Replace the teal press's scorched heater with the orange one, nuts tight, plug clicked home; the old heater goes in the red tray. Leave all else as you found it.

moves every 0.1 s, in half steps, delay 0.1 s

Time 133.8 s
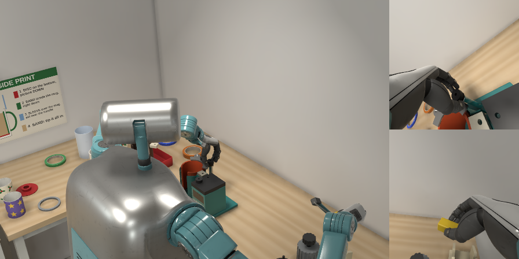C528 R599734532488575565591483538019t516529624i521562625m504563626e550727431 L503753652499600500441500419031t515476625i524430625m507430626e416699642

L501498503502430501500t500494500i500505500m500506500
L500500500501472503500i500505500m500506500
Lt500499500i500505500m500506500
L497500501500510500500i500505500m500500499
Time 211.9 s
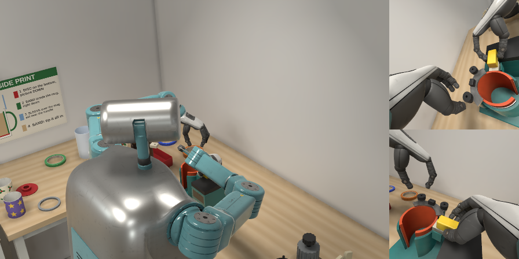C528 R498754634474587543581495559029t517524624i523568625m505568625e528715536 L488743673505600503400505506040t515480625i524426626m507425626e402695640

R517454477t499495500e535472489 L484476526511452479500
R524450471502498501500i499501500e546458485 L482478525512452477500
R536452463513494501500t499501501e566468464 L483478528512452477500
R546454455524490500500e581492440 L483480528511452479500
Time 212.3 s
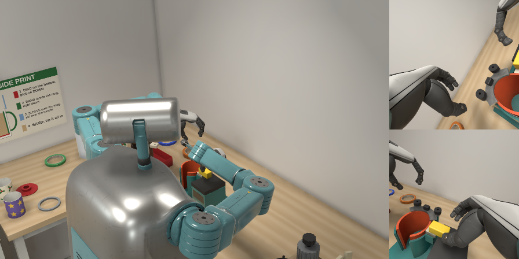C528 R503743628473585546580493560042t515517624i521575625m505575625e539708531 L485737680519597517408523469045t515483625i524423625m507423626e389694635

R556458448530488500500e584508423 L484480526511450479500
R557462451530488500500e576514417 L485478528512450477500
R549468458526490501500e556516426 L485476528512452477500
R539476467522492501500e543514438 L484478530511452479500
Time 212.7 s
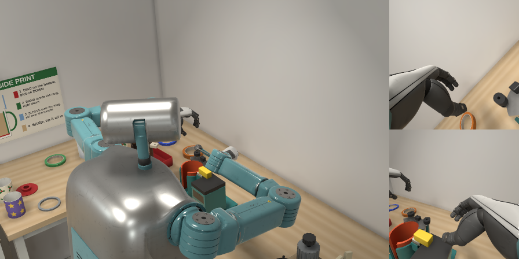C528 R514734619469574560575479563042t515518625i521575625m505575625e554711515 L482732686524591533428540443045t515483625i524423625m507423626e384694632

R528484477515494500500 L484480530511452479500
R520490485511496500500 L488480527511454479500
R510494493 L490480524511460481500
L492484518509468484500
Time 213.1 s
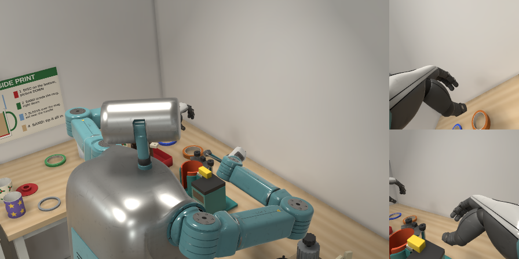C528 R519731615467568565573474563042t515518625i521575625m505575625e558712509 L480728692525585546453552428045t515483625i524423625m507423626e385694633

L494492513507478490500
L497496507502488495500
L498498504501494498500
hold
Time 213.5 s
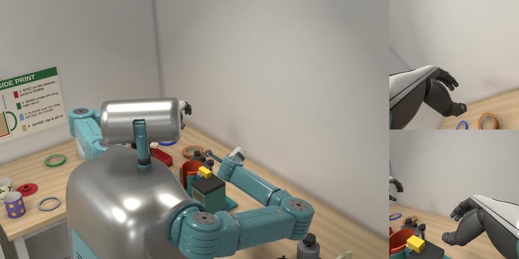C528 R519731615467568565573474563042t515518625i521575625m505575625e558712508 L478726694523582552467557425045t515483625i524423625m507423626e387695634

hold
hold
hold
hold
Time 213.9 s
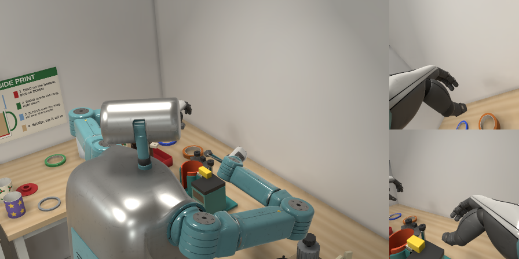C528 R519731615467568565573474563042t515518625i521575625m505575625e558712508 L478726694523582553468557425045t515483625i524423625m507423626e387695634

hold
hold
hold
hold
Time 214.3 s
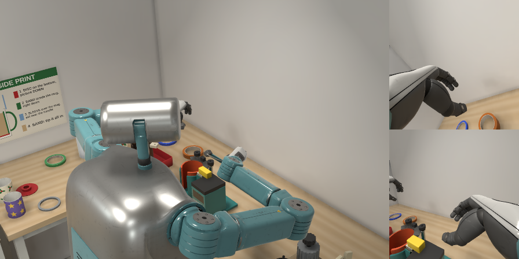C528 R519731615467568565573474563042t515518625i521575625m505575625e558712508 L478726694523582553468557425045t515483625i524423625m507423626e387695634

done
